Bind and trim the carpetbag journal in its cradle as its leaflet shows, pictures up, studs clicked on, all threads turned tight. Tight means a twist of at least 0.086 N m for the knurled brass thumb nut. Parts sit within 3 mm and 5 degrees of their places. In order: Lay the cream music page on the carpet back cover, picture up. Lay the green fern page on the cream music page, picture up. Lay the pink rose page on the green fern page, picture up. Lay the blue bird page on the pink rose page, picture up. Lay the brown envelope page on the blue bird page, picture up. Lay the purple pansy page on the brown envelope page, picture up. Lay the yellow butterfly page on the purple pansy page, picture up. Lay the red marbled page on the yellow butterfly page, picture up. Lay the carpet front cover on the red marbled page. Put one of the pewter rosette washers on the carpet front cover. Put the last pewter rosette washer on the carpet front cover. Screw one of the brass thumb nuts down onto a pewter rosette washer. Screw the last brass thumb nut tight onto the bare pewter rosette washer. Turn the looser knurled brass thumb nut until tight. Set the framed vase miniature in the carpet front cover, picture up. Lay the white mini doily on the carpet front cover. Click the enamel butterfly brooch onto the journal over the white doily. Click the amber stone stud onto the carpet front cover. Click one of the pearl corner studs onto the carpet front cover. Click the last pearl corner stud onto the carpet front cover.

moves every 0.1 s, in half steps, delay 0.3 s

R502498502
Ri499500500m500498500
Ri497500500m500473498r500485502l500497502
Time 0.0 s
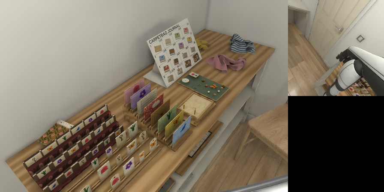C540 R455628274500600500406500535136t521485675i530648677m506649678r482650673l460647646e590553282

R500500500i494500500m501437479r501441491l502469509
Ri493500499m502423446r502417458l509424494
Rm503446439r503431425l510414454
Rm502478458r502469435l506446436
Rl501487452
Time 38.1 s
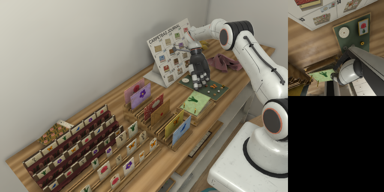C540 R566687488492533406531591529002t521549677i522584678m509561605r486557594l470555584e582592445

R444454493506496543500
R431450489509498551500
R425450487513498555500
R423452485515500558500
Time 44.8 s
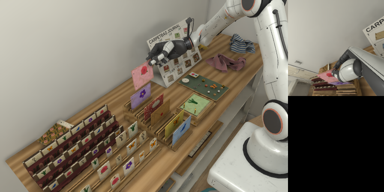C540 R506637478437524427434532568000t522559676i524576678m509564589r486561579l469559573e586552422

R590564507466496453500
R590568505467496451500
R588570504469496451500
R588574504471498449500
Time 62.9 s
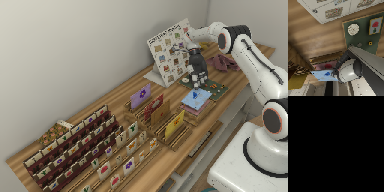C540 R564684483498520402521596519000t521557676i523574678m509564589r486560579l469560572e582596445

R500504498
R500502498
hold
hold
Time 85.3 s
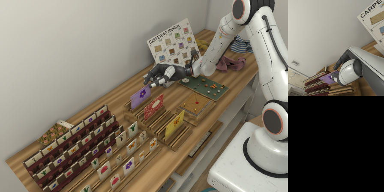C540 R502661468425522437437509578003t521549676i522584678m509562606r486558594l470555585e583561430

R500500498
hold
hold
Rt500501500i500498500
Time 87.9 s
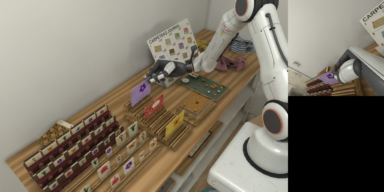C540 R502655468426522437437509577000t521556676i524574678m509562591r486559581l469558574e584557427

R513488507492500497500
R523482514485498492500
R534476521477496490500
R545472530471494485500
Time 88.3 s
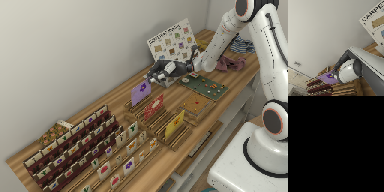C540 R503655469426521437437511577000t521556676i524574678m509564589r486561580l469559572e584557427

R555472535466494481500
R561478534462494476500
R567486531461494470500
R572502525461492464500
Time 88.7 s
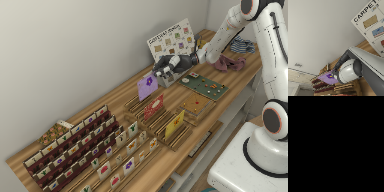C540 R511649474429515431437531571000t521556676i524574678m509564589r486561580l469559572e588556427

R576520519464492458500
R579540514466492453500
R579552510469490449500
R580562508471492447500
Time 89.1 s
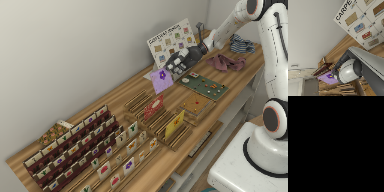C540 R526648480435509425447565555000t521556676i524574678m509564589r486561580l469559572e593558428

R580566506473492445500
R578568503475494443500
R574568501477496444500
R564562500481496450500
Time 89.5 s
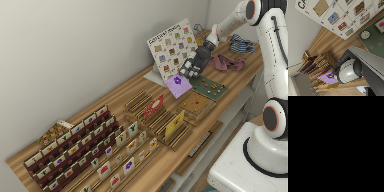C540 R544660483442514420476591534000t521556676i524574678m509564589r486561580l469559572e596564433

R550554501484496458500
R534540499489496469500
R522528498494496479500t505532486
R510512497
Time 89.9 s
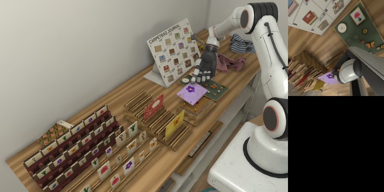C540 R560675483449521416513598517000t521556676i524574678m509564589r486561580l469559572e596574439

hold
R500498496
hold
hold
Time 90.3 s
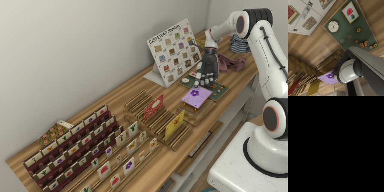C540 R565680484453524415525596513000t521556676i524573678m509564589r486561580l469559572e595580442

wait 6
R500502498
R498506498500500498500
R498510496498500498500
R498512496
R500512496
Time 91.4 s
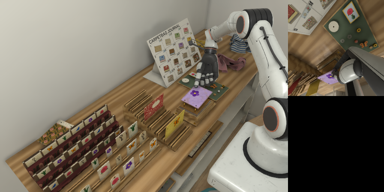C540 R565681484454524415525596514000t521556676i524573678m509564589r486561580l469559572e594580442

R500510498
R500510498t506533486i506468484
R500508498
R500506498
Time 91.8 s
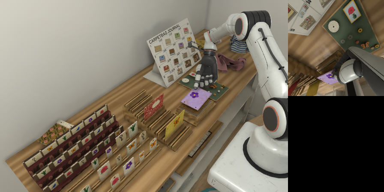C540 R564684483454524414526596513000t521556676i524573678m509564589r486561580l469559572e594582443

R500504498500500498500
R500502496
hold
hold
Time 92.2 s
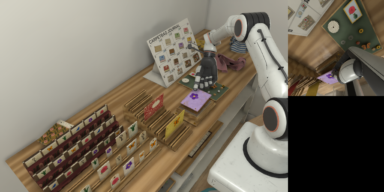C540 R564686484454524414526596513000t522557676i524574678m509564589r486561580l469559572e594584443

hold
R500498498502500500500
R500496496504500498500
R498494496507500495500
R498494496509500493500
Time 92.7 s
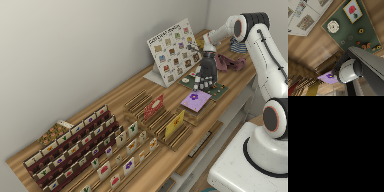C540 R564686483454524414527596512000t522557676i524574678m509564589r486561580l469559572e594584444

R498494496509500493500
R498494496509500493500
R498494496507500493500
R500496496505500494500
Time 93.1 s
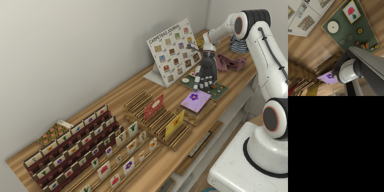C540 R564686483455529415529594516000t522557676i524574678m509564589r486561580l469559572e593580442

R500496498
hold
hold
Rt505525490i504475489
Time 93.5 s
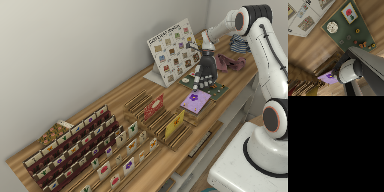C540 R564686483456535417534592521000t522557676i524574678m509564589r486561580l469559572e592576440

Rt501509497i501491497
Rt500499500i500501500
Rt500499500
Rt500499500i500502500
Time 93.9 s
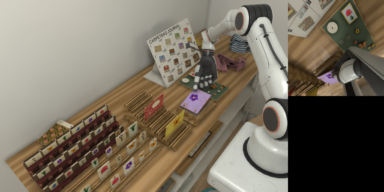C540 R564686483457535417534592521000t522556676i524574678m509564589r486561580l469559572e592575440

Rt500498500i500502500
Rt501495500i500507500m500499502r500499502l500499502
Rt501494500i499508499m500500503r500498506
Rt500496500i499506500m500498510r500498505l501497507
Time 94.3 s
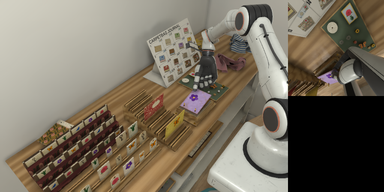C540 R564686483457535417534592521000t521554676i524577678m509564589r486561580l469559572e592575440

Rm500499506r500498509l501499504
Rm499499509l501498507
Ri499499500m499500508r500499506l501499506
R500496498l501498504
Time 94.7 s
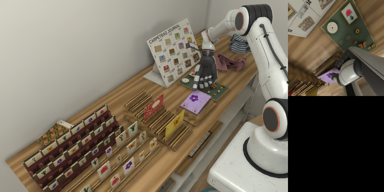C540 R564686483456535417534592521004t522548676i523584678m509562596r486558585l469557577e592575440

R502494498r500500503l501500502
R502494500m500500501l500500501
R504494504l500500501
R505496509
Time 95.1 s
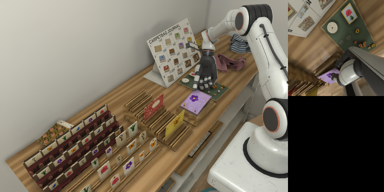C540 R564685483456535417534592521003t522548676i522584678m509562605r486557592l470555583e592575440

R507496515
R508496519
R510492521500500502500
R508486517502498504500
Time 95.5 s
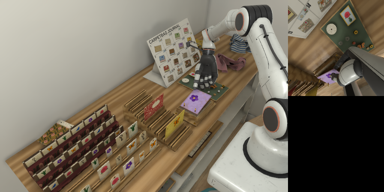C540 R565685485457535417534592521003t522548676i522584678m509562605r486557594l470555584e592576440

R503478506505496511500
R495472493508492519500
R488472475513486529500
R482472460516482538500
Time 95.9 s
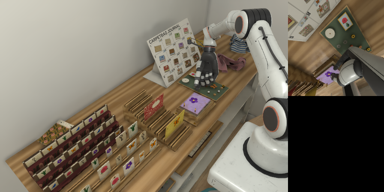C540 R567683490457535417532592522003t522548676i522584678m509562605r486557594l470555584e593580442

R479474448522482544500
R475476441528482547500
R474478435532484547500
R472478433532486545500
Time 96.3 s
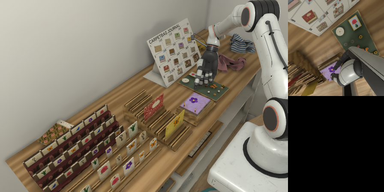C540 R564677484458533415506594534003t522548676i522584678m509562605r486557594l470555584e595571438

R474478433534488543500
R474478433534490539500
R474480435535494535500
R474482435535496532500
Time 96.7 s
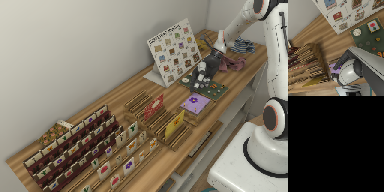C540 R557673470457538418468579553003t522548676i522584678m509562605r486557594l470555584e599557429

R476482435533496529500
R474484435534496527500
R474486439532498523500
R474490439532500521500
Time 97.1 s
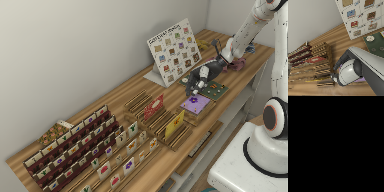C540 R551670457451547427448551568003t522548676i522584678m509562605r486557594l470555584e601547418

R475494441530500519500
R475500443529500517500
R477504452525500512500
R480506460521502510500
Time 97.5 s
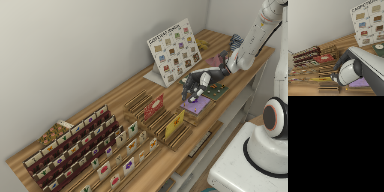C540 R545668445444556439440523577003t522548676i522584678m509562605r486557594l470555584e601540409

R487506471513502507500
R492506481508500505500
R495504491
R498500496500500500500
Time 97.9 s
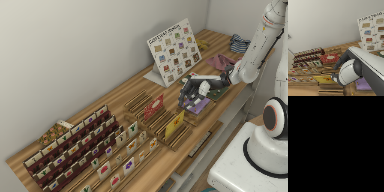C540 R540669436439562451439503579003t522548676i522584678m509562605r486557594l470555584e600537404

hold
hold
R500506500
R498514498
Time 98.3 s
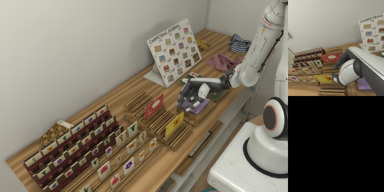C540 R539670435438562452439501579003t522548676i522584678m509562605r486557594l470555584e600537404

R498522498
R500528498
R500526498
R500522498
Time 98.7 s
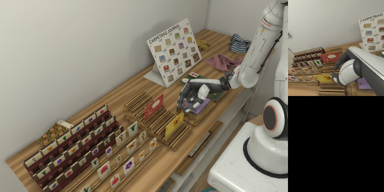C540 R539672434438562452439501579003t522548676i522584678m509562605r486557594l470555584e600538406

R500516498
R502510500
R500506500
hold
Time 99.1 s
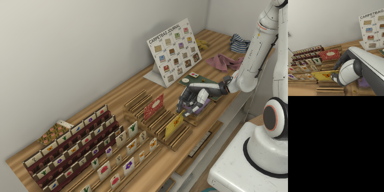C540 R539677434438562452439501579003t522548676i522584678m509562605r486557594l470555584e600542412

R500498498
hold
hold
hold
